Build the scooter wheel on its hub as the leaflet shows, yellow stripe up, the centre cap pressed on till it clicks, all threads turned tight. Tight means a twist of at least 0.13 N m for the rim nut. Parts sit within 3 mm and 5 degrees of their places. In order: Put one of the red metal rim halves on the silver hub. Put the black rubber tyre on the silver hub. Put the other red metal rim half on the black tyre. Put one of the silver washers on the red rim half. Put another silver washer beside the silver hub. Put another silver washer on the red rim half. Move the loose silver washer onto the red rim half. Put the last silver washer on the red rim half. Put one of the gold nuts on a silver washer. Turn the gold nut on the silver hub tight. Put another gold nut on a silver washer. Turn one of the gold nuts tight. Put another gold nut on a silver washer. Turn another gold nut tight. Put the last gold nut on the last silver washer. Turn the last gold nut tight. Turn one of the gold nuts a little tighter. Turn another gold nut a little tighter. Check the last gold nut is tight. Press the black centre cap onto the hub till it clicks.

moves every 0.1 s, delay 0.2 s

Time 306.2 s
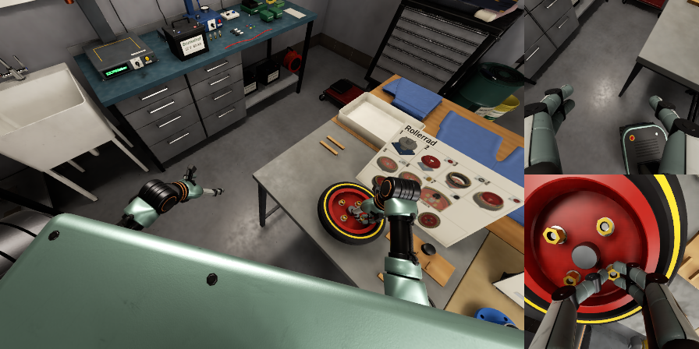C559 R595680309500600500597500475004t500489646i512510647m488510647e578630232 L448664335524579556592500461107t500563645i512439647m488438647e394612233

R500499499500511500500
R500499499500508500500
R500499498500505501500
hold
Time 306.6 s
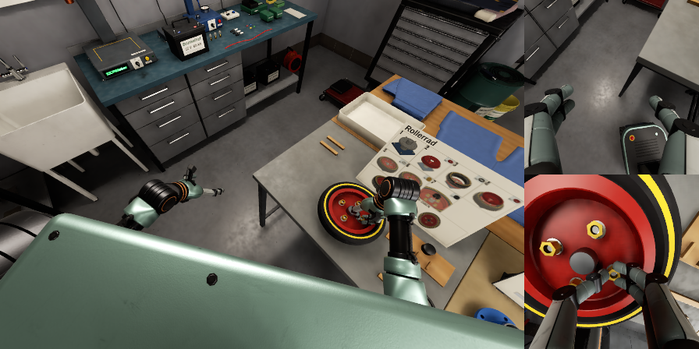C559 R595680309501600500592499461004t500489646i512510647m488510647e578630232 L448664335524579556592500461107t500563645i512439647m488438647e394612234

hold
R500499499500507500500
R500499499500512500500
R500499499500511501500
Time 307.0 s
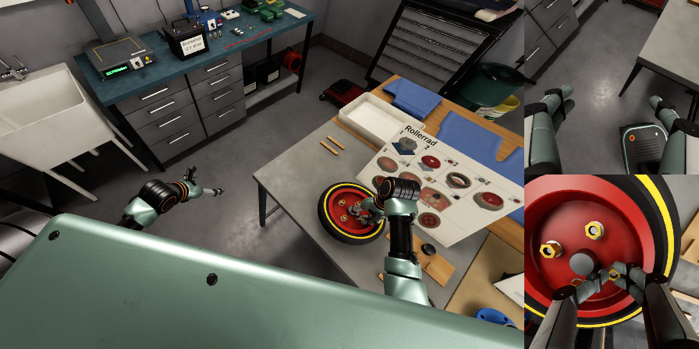C559 R595680309500600500590500457004t500489646i512510647m488510647e578630232 L448664335524579556592500461107t500563645i512439647m488438647e394611233

R500499499500509501500
hold
hold
hold
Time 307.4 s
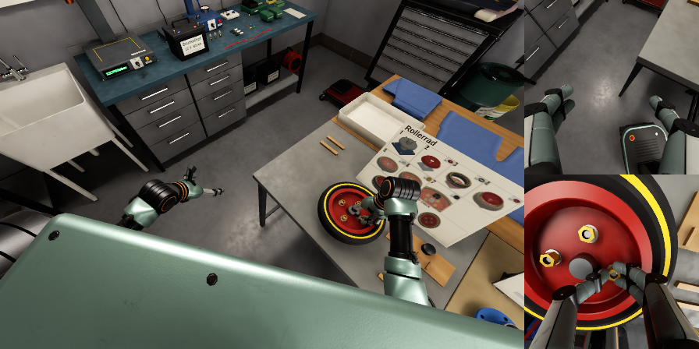C559 R595680309500600500584500445004t500489646i512510647m488510647e578630232 L448664335524579556592500461107t500563645i512439647m488438647e394611234

hold
R499498498500495500500t500518491i500486494m500484493
R499498498500490500500t500501500i500499500m500499500
R499497498500491501500t500498500i500501500m500502500
R499495498500495501500t500497500i500503500m500503500
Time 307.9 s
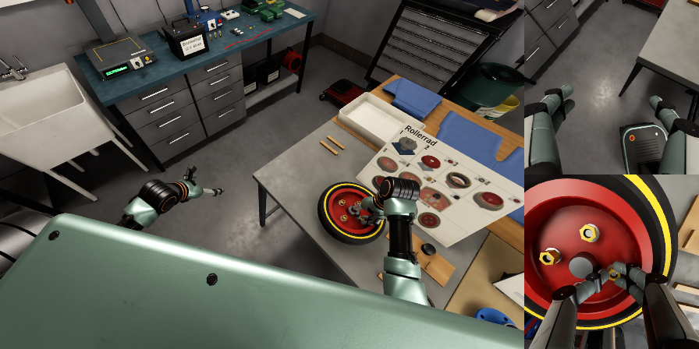C559 R595680309501600500588499453005t500488646i512510647m488511648e578630232 L448664335524579556592500461107t500563645i512439647m488438647e394612233

R499491499500502500500t500497499i500503499m500503499
R498486501500505500500t500494500i500506499m500507499
R494482505500487500500t500496500i500505499m500506499
R491480509500465500500i500504499m500504499
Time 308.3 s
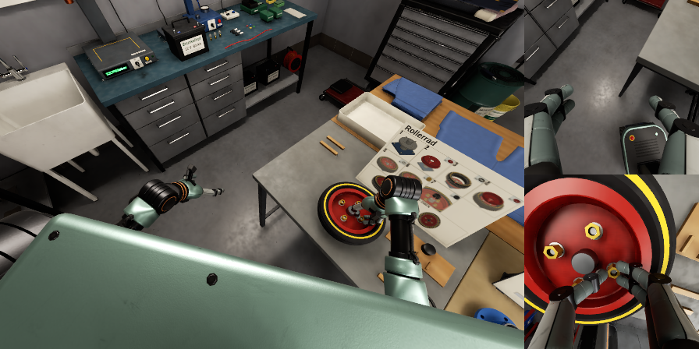C559 R595678309500600500589500454012t500485646i512514648m488514648e578630232 L448664335524579556592500461107t500563645i512439647m488438647e393611233

R489484513500455500500i500501500m500500499
R488489516500453500500m500499500
R485495517500453500500
R485498516500454500500
